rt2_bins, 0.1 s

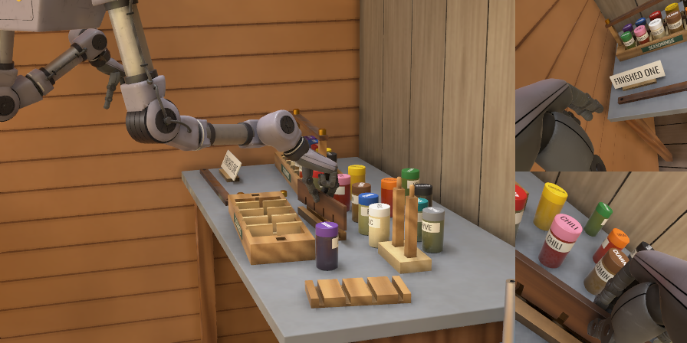R 500 -367 78, 8 0 -100, 90 -42 7, 2, tips 15 37 124, 21 54 126, 5 54 125, -12 41 57, -27 39 53. L 385 300 266, 0 0 -100, -100 0 0, 96, tips 15 12 123, 26 -105 124, 5 -106 125, -16 -106 122, -40 -102 103. Base. Camera -840 -1558 588, 67 70 -24, 72 -69 -3

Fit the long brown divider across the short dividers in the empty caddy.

0 120 132 137 128 130 125 255 128 128 128 128 128 128 128 128 128 128 128 128 128 129 127 128 128 128 128 128 128 0 128 128 128 128 128 128 128 128 128 128 128 128 128 128 128 128 128 128
